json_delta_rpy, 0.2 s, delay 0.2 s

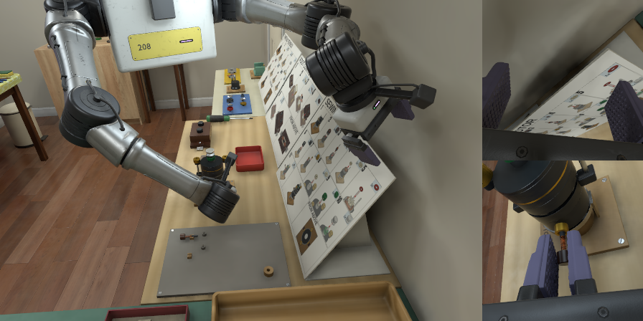R 380 12 872, -87 17 -45, 33 90 -30, 13. L 702 253 1131, 11 60 -79, 21 -79 -57, 94. Base. Camera 1088 -167 1415, -79 30 -53, 38 92 -5

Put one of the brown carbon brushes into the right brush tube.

{"right": {"position": {"x": -6.1, "y": 1.9, "z": 0.0}, "grip": 0.00}}
